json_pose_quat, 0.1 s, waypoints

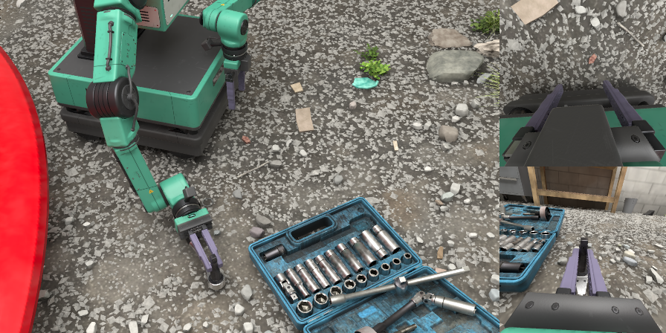R 384 -555 75, 67 -73 -13, -73 -68 0, 15. L 269 -23 137, 0 0 -100, 0 -100 0, 80. Camera 715 -1266 1132, -23 68 -70, 96 29 -2
{"right": {"position": [0.384, -0.555, 0.075], "rotation": [0.263, 0.689, -0.302, 0.604], "gripper": 0.015}, "left": {"position": [0.269, -0.023, 0.137], "rotation": [0.002, -1.000, -0.001, 0.001], "gripper": 0.080}}

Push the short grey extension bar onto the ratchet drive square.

{"right": {"position": [0.384, -0.554, 0.069], "rotation": [0.262, 0.689, -0.304, 0.603], "gripper": 0.000}, "left": {"rotation": [0.001, -1.000, -0.001, 0.001]}}
